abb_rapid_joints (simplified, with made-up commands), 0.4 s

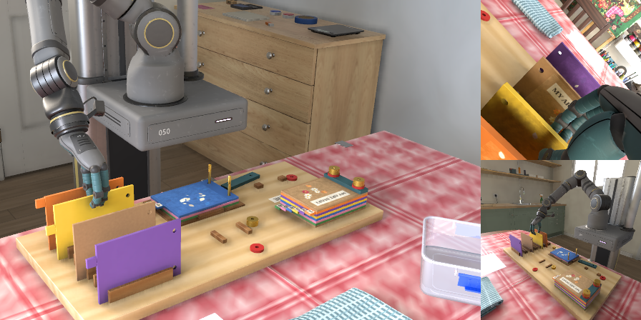R joints 108 49 59 116 -21 18 -49, 360 -286 121, 0 0 -100, 100 4 0, 16, tips 13 25 104, 18 53 105, 3 54 105. Torso joints 564. Base. Camera 1249 -648 600, -73 56 -39, 59 81 4
MoveAbsJ [108.4,49.1,59.2,116.5,-21.1,18.2,-49.5], v10, fine, tool0;
g_MoveTo 16.2;
Set_thumb [12.9,24.6,104.1];
Set_index [17.6,53.3,105.4];
Set_middle [3.3,53.6,104.9];
Set_torso [564.0];
Set_base [0.0,0.0,0.0];

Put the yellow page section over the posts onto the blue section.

MoveAbsJ [107.8,49.1,58.6,116.6,-21.2,17.6,-49.3], v10, fine, tool0;
g_MoveTo 16.4;
Set_thumb [13.1,24.6,104.1];
Set_middle [3.3,53.5,105.0];
Set_base [-0.1,-0.1,0.0];
